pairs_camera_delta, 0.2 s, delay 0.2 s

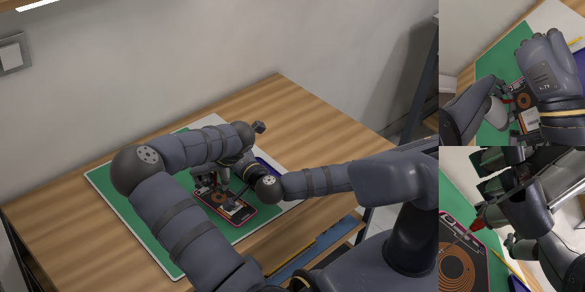R 4 24 1428, -27 -1 96, -50 -85 -15, 0, tips 35 65 102, 21 42 64, 5 40 64, -10 38 59, -22 38 55. L -13 115 1310, 8 86 50, 77 26 -58, 0, tips 18 -36 107, 19 -57 108, 6 -46 63, -10 -43 56, -22 -42 51. Base. Camera 1796, 2 -75 -66

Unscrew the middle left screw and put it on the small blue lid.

R: position x=+0 y=+0 z=+0 thumb thumb_x=+0 thumb_y=+0 thumb_z=+0 index index_x=+0 index_y=+0 index_z=+1 middle middle_x=+0 middle_y=+0 middle_z=+0 ring ring_x=+0 ring_y=+0 ring_z=+0 little little_x=+0 little_y=+0 little_z=+0 | L: position x=+1 y=+3 z=+2 rotation rx=+0.0 ry=-11.0 rz=-9.5 grip=-1 thumb thumb_x=+0 thumb_y=-8 thumb_z=-4 index index_x=+1 index_y=+5 index_z=-2 middle middle_x=+0 middle_y=+0 middle_z=+0 ring ring_x=+0 ring_y=+1 ring_z=+0 little little_x=+0 little_y=+0 little_z=+0
